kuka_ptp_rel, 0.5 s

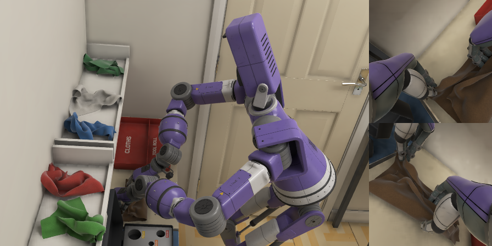R joints 101 21 -105 101 28 -72 95, 508 12 19, 0 0 -100, 100 4 0, 43, tips 14 18 124, 21 76 125, 4 76 125, -13 76 122. L joints 98 46 -92 96 45 -42 45, 580 135 50, 3 -2 -100, -92 39 -4, 0, tips 16 -38 125, 21 -52 126, 5 -50 126, -12 -47 122. Torso joints 376. Base. Camera 472 1266 1305, -7 -80 -59, -100 1 9

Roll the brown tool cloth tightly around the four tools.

R: PTP_REL {A1 2.40, A2 2.04, A3 1.62, A4 3.42, A5 2.01, A6 -1.30, A7 -1.83}
R: GRIP(37.9)
R: SET_thumb({thumb_x 0.9, thumb_y 4.1, thumb_z 0.0})
R: SET_index({index_x 0.0, index_y -4.1, index_z 0.0})
R: SET_middle({middle_x 0.0, middle_y -3.6, middle_z 0.0})
R: SET_ring({ring_x 0.0, ring_y -4.2, ring_z 0.0})
L: PTP_REL {A1 0.00, A2 0.00, A3 0.01, A4 0.07, A5 -0.06, A6 -0.06, A7 0.06}
